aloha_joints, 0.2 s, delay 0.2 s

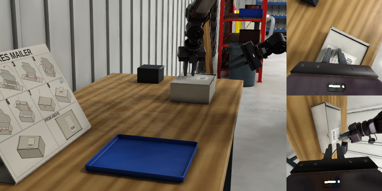R joints 38 55 -117 122 69 -38 -52, 398 -147 136, 87 17 -47, 46 9 88, 14. L joints 78 -4 -112 54 -41 1 93, 570 -137 94, 22 -36 -91, -86 -52 0, 22. Torso joints 838. Base. Camera -24 1467 400, 44 -87 -23, -89 -45 0
[1.358, -0.078, -1.958, 0.946, -0.707, 0.012, 1.628, 0.20, 0.660, 0.962, -2.043, 2.129, 1.210, -0.668, -0.907, 0.13, 0.838, 0.000, 0.000, 0.000]

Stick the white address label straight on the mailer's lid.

[1.388, -0.023, -1.958, 1.148, -0.713, -0.090, 1.723, 0.20, 0.658, 0.959, -2.044, 2.122, 1.211, -0.664, -0.905, 0.13, 0.840, 0.000, 0.000, 0.000]
